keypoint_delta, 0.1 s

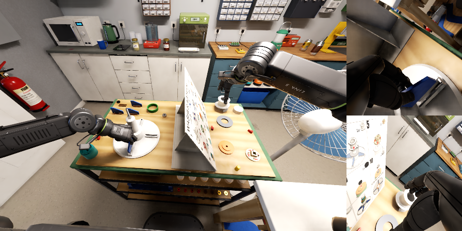R 215 294 416, 0 100 0, 6 0 100, 81, tips 13 -10 103, 18 89 104, 3 89 105, -11 90 102, -24 88 86. L -195 450 280, 1 97 26, -100 0 7, 1, tips 14 -33 104, 20 -47 105, 6 -47 104, -8 -36 47, -18 -35 43. Base. Head 4 45. Camera 528, 0 71 70, 100 0 0

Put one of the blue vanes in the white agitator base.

R500500500 L500500502505501497496501497t502483493i498510496m499508496r500500500l500500500
